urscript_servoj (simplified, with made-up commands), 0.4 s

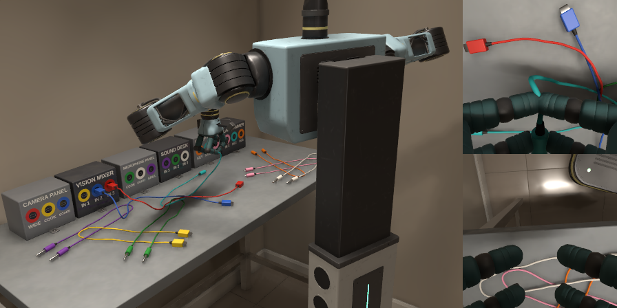R joints 28 95 -51 127 79 -69 -69, 332 -368 140, 0 0 -100, -26 97 0, 24, tips 19 -20 109, 19 20 109, -19 20 109, -19 -20 109. L joints 56 32 -69 104 63 -97 1, 433 96 141, 0 0 -100, -44 90 0, 0, tips 19 4 106, 19 -6 107, -19 -11 107, -19 11 107. Torso joints 836. Base. Camera -801 770 641, 81 -49 -33, -53 -85 -4
right: servoj([0.4880, 1.6601, -0.8880, 2.2236, 1.3852, -1.2068, -1.2020])
right: rq_move(201)
right: set_thumb([0.019, -0.020, 0.109])
right: set_index([0.019, 0.020, 0.109])
right: set_middle([-0.019, 0.020, 0.109])
right: set_ring([-0.019, -0.020, 0.109])
left: servoj([0.9833, 0.5641, -1.2129, 1.8186, 1.1002, -1.7014, 0.0187])
left: rq_move(255)
left: set_thumb([0.019, 0.004, 0.106])
left: set_index([0.019, -0.006, 0.107])
left: set_middle([-0.019, -0.011, 0.107])
left: set_ring([-0.019, 0.011, 0.107])
set_torso([0.836])
set_base([0.000, 0.000, 0.0000])

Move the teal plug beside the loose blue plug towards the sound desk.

right: servoj([0.4880, 1.6607, -0.8882, 2.2236, 1.3862, -1.2060, -1.2027])
right: rq_move(200)
left: servoj([1.0975, 0.4320, -1.3263, 1.5263, 1.1355, -1.5780, -0.9884])
left: set_thumb([0.019, -0.009, 0.094])
left: set_index([0.019, 0.014, 0.085])
left: set_middle([-0.019, 0.010, 0.085])
left: set_ring([-0.019, -0.011, 0.085])
set_base([0.000, 0.000, -0.0003])
